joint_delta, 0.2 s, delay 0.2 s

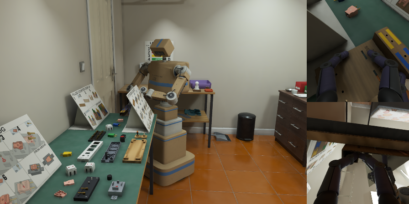R joints 38 17 -87 77 33 1 -50, 495 32 20, 71 71 1, -71 70 -7, 0, tips 0 -6 145, 0 7 146. L joints 46 16 -67 99 7 -95 161, 516 143 20, 68 21 -70, 28 -96 -1, 47, tips 0 32 146, 0 -31 146. Torso joints 415. Base. Camera 1580 1735 587, -61 -75 -24, -78 63 0

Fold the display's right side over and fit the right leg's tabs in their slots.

R536515458510504497390500t500522487i500466477 L495501501497501506500498t500499500i500501501 B500500500
